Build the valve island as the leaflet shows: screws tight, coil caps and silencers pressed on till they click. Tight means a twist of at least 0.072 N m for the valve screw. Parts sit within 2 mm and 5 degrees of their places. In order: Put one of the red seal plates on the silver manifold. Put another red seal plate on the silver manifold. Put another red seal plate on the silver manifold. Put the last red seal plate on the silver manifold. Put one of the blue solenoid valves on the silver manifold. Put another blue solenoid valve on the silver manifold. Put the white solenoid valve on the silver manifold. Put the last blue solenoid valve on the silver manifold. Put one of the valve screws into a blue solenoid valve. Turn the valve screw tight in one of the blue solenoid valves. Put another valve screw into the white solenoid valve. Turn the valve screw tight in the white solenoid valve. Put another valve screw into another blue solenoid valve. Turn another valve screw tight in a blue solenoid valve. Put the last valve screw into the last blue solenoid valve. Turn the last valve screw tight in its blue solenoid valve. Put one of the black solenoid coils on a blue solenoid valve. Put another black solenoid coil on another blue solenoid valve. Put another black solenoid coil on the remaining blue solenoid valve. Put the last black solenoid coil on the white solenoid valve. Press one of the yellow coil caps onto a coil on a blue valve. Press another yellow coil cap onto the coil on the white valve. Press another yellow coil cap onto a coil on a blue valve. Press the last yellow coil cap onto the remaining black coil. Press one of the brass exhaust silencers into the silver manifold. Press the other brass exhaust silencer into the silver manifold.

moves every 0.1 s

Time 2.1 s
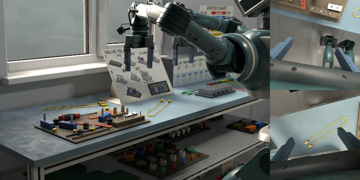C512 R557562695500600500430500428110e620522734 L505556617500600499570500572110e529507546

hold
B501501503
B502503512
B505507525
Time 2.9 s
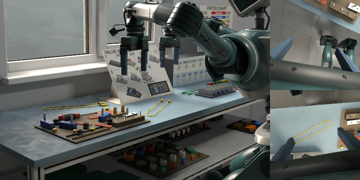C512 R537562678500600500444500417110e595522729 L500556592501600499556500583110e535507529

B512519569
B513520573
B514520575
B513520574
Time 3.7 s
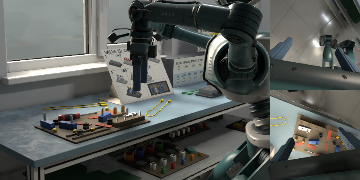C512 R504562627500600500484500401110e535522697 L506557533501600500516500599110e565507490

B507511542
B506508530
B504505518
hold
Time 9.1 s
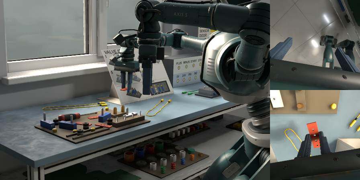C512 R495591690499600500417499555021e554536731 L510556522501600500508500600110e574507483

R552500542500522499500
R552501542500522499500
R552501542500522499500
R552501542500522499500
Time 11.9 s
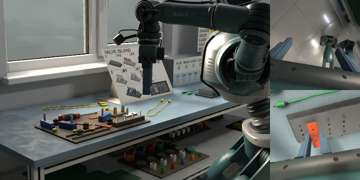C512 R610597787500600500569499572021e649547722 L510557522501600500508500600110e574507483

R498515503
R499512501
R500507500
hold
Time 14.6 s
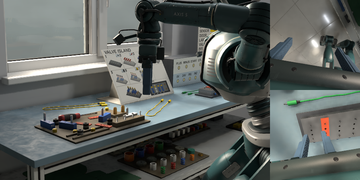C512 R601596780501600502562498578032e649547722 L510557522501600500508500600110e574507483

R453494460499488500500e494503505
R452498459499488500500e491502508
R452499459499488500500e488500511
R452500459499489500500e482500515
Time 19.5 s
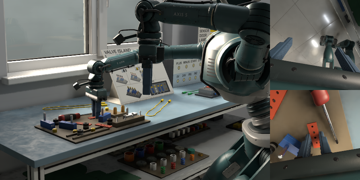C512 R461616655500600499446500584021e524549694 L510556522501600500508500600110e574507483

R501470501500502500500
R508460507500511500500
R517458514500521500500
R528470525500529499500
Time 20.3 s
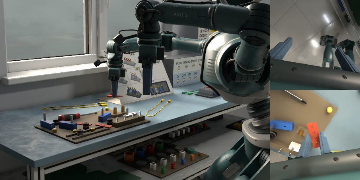C512 R482596674499600500512500599021e542538721 L510557522501600500508500600110e574508483

R545501539500536499500
R545502539500535498500
R545501539500535499500
R545501539500535499500
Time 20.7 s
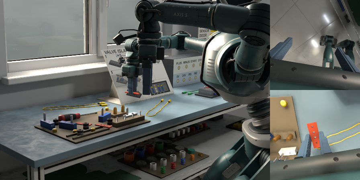C512 R502596692499600500562500579021e563539736 L510556522501600500508500600110e574508483

R545501539500535499500
R545501539500535499500
R545501539500535499500
R545501539500535499500
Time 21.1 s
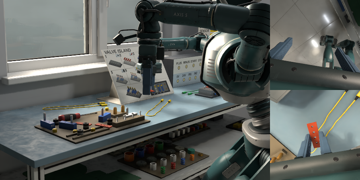C512 R521596710500600500593500536021e589542743 L510556522501600500508500600110e574508483

R545501538500535499500
R544501538500535499500
R544501538501534500500
R544500538501534500500
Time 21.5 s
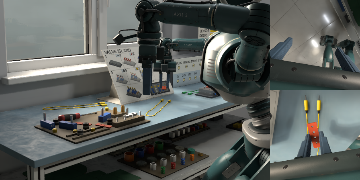C512 R538596725500600500599500489021e614544741 L510556522501600500508500600110e574508483

R544500538500535499500e548509483
R544501538500534499500e541509482
R544501538500534500500e539505480
R544500538500534499500e533505481
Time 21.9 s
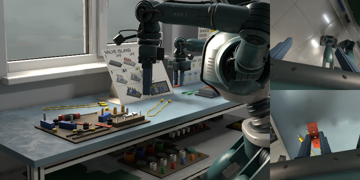C512 R560596744500600500575500434021e634547733 L510557522501600500508500600110e574507483

R544500539501535499500e528502482
R544501538501535499500e522502484
R544500538501535500500e519501485
R544500538501534500500e514501488
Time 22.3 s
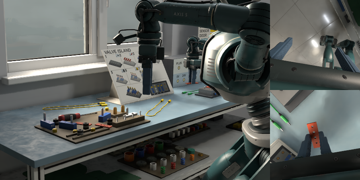C512 R580596762501600501530500405021e645548725 L510556522501600500508500600110e574507483

R544501538500534500500e510502491
R544501538500534500500e507500494
R544501538501535499500e503501497
R543502538501535499500
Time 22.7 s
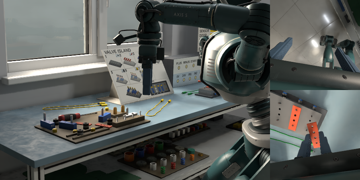C512 R599596779501600500477501403021e648549723 L510556522501600500508500600110e574507483

R542504537501534500500
R536508532501529499500
R528510525501523499500
R516511516501515499500
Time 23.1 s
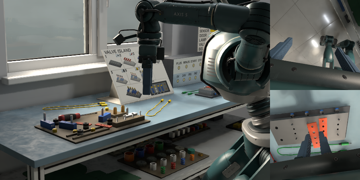C512 R615599793501600500436501423021e646548725 L510557522501600500508500600110e574507483

R507509507501509500500e498506501
R501505502
hold
R499500500
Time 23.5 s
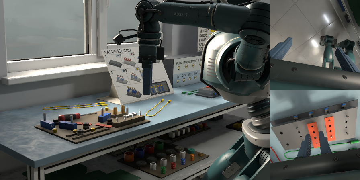C512 R617602795501600501430502428021e645550725 L510556522501600500508500600110e574507483

hold
hold
R500502501
R500504501
R500505500499500500500
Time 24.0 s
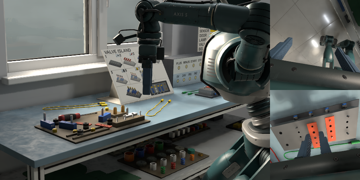C512 R617603796501600501431502428021e645550725 L510556522501600500508500600110e574507483

R500505500
R500505500
R500504500
R500504500
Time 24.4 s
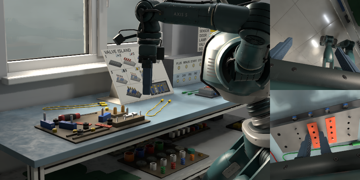C512 R617605795501600500431501428021e645550725 L510556522501600500508500600110e574507483

R500505500
R500505500
R500504500
R500503500
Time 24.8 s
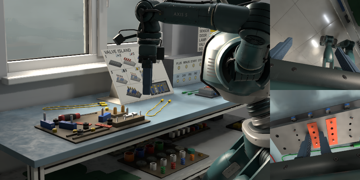C512 R617607795501600500431501428021e645551725 L510556522501600500508500600110e574507483

hold
hold
R500501500500500500511
hold
hold
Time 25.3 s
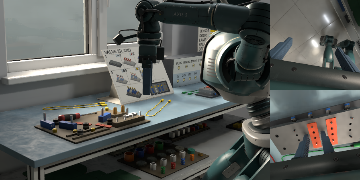C512 R617607795501600501431501428032e645551725 L510557522501600500508500600110e574507483

hold
R500493500500498500500
R499479499500495500500
R489472488500489500500e506493496
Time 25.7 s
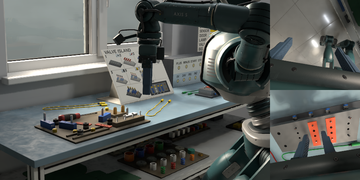C512 R617603795501600501433501426032e645549725 L510556523501600500508500600110e574507483

R474475472500481500500e511496491
R464483461499476500500e511499490
R460491455499475500500e509502491
R458496453499474500500
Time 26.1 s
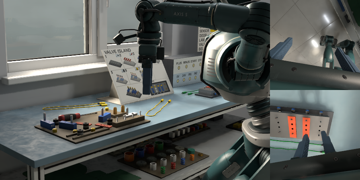C512 R603595780501600501461501408032e650548721 L510556522501600500508500600110e574507483

R457499452499473500500
R457500453499474501500e499502501
R457500452499474501500e493504506
R457500452499473500500e490501510
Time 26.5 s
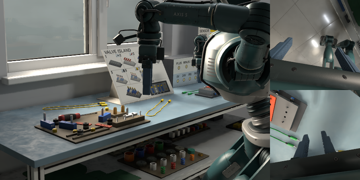C512 R587594761501600501495501400032e649549721 L510557522501600500508500600110e574507483

R456500452499473500500e484499515
R456500452499473500500e478498519
R456500452499473501500e473498521
R457500452499474501500e467498523
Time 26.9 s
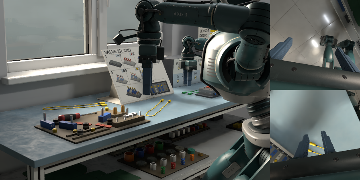C512 R566594737501600501540501408032e640548729 L510556522501600500508500600110e574507483

R457500452499474500500
R458500452499474500500
R458500452499474501500
R458500452499474501500
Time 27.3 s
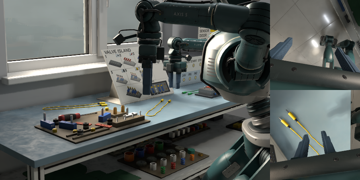C512 R548595715501600501573500432032e618544740 L510556522501600500508500600110e574507483

R459500452500474500500
R459499452500474500503
R459499452499474501500
R459500451499474501500
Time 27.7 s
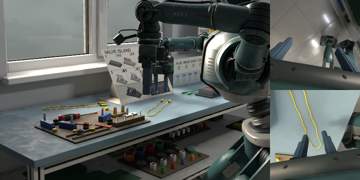C512 R532594696501600501592499462035e586541743 L510556522501600500508500600110e574507483

R460500451500474500500e431490484
R460499451500474501500
R460499452500475501500
R460500451499475500500
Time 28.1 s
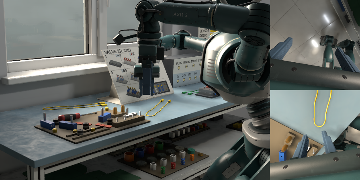C512 R513595671501600501600499506035e556537732 L510556522501600500508500600110e574508483

R459500451499474501500
R460500452499474501500
R460499451500474501500
R460500452500474501500
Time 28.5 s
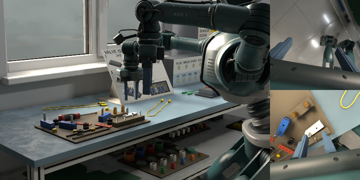C512 R496595649501600501589499545035e535537713 L510556522501600500508500600110e574507483

R459500451499474501500e466499447
R460501453499475501500
R460504454500475501500
R466509461500477501500
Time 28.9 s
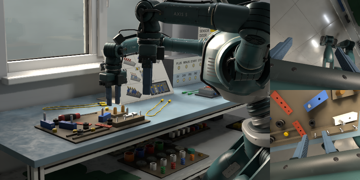C512 R479595627501600500565499576035e522537688 L510557522501600500508500600110e574507483

R475512471499482501500
R485511485499490502500
R493506496500496501500
hold
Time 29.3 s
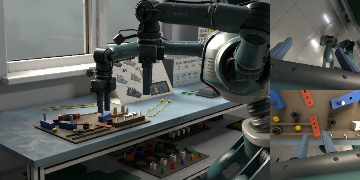C512 R472600618500600500550500587035e519540676 L510556522501600500508500600110e574507483

hold
hold
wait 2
R500499501
hold
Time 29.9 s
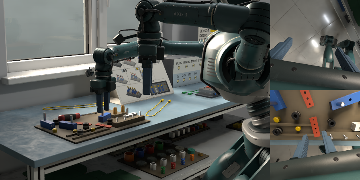C512 R471599619500600500550500586035e519540677 L510556522501600500508500600110e574507483

hold
hold
R500511501
R500521501500500501500
R500527501
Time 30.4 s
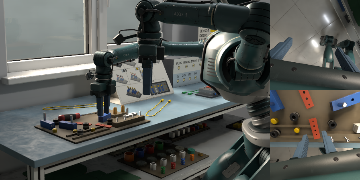C512 R471604619500600500550500586035e519542677 L510556522501600500508500600110e574507483

R500528500
R500523501
R500515500
R500507500
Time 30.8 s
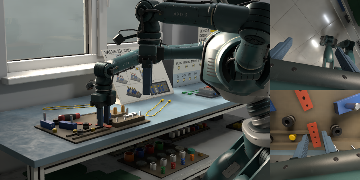C512 R471614619499600500550500586035e519547677 L510556522501600500508500600110e574507483

hold
hold
R500499500500500500465
hold
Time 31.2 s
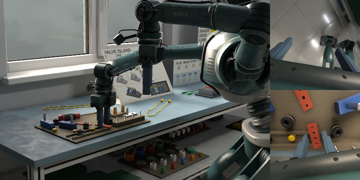C512 R472614619499600500550500586030e519548677 L510556522501600500508500600110e574507483

hold
hold
hold
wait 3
R500485500
